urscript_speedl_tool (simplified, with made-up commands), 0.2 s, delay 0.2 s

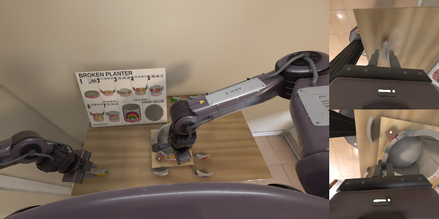R 56 605 179, 0 100 0, -30 0 95, 10. L -306 637 119, 15 99 0, 3 0 100, 30. Base. Camera 700, 0 82 57, 100 0 0

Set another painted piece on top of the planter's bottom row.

right: speedl(in_tool([0.000, 0.001, 0.006, 0.00, 0.00, 0.00]), a=5)
right: rq_move(255)
left: speedl(in_tool([0.000, 0.000, 0.000, 0.00, 0.00, 0.00]), a=5)
left: rq_move(185)
set_base([0.000, 0.000, 0.00])
